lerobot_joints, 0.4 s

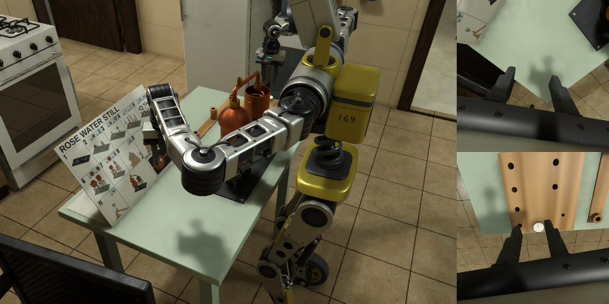R joints 82 94 -86 130 -92 86 -60, 292 -369 183, 0 0 -100, 100 10 0, 36. L joints 95 70 -90 117 -86 94 -17, 380 300 232, 0 0 -100, -90 -44 0, 54. Torso joints 456. Base. Camera -114 1033 945, 30 -72 -62, -92 -39 0
{"right_j1.pos": 81.8, "right_j2.pos": 94.5, "right_j3.pos": -86.2, "right_j4.pos": 129.9, "right_j5.pos": -92.1, "right_j6.pos": 86.2, "right_j7.pos": -60.1, "right_grip.pos": 33, "left_j1.pos": 95.0, "left_j2.pos": 70.3, "left_j3.pos": -89.7, "left_j4.pos": 117.1, "left_j5.pos": -86.2, "left_j6.pos": 93.7, "left_j7.pos": -16.9, "left_grip.pos": 49, "t1.pos": 456.4, "forward.pos": 0.0, "left.pos": 0.0, "turn_left.pos": 0.0}

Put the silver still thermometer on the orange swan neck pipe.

{"right_j1.pos": 73.9, "right_j2.pos": 95.5, "right_j3.pos": -92.6, "right_j4.pos": 119.2, "right_j5.pos": -98.0, "right_j6.pos": 73.1, "right_j7.pos": -72.1, "right_grip.pos": 33, "left_j1.pos": 95.0, "left_j2.pos": 70.3, "left_j3.pos": -89.7, "left_j4.pos": 117.1, "left_j5.pos": -86.3, "left_j6.pos": 93.7, "left_j7.pos": -16.9, "left_grip.pos": 49, "t1.pos": 456.4, "forward.pos": -0.1, "left.pos": 0.0, "turn_left.pos": 0.0}
